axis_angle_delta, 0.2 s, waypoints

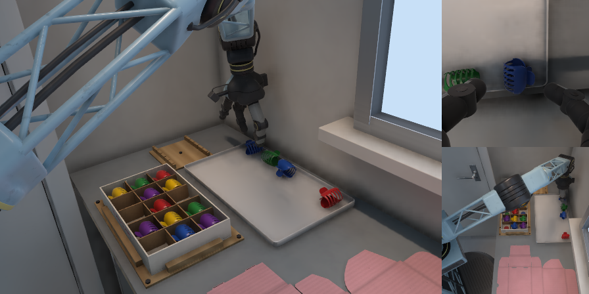R 923 17 74, 10 -4 -99, 63 78 3, 69, tips 0 -47 176, 30 124 158, 0 45 178, -30 124 157. Base. Camera 47 -392 527, 77 45 -46, 47 -88 -8

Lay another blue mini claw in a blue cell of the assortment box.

position: 0.6 0.0 -3.7; rotation: 0.00 0.01 1.00 3.0; gripper: 5.6; thumb: 0.0 0.7 0.0; index: 0.0 0.0 0.0; middle: 0.0 -0.7 0.0; ring: 0.0 0.0 0.0
base: 0.0 0.0 0.0
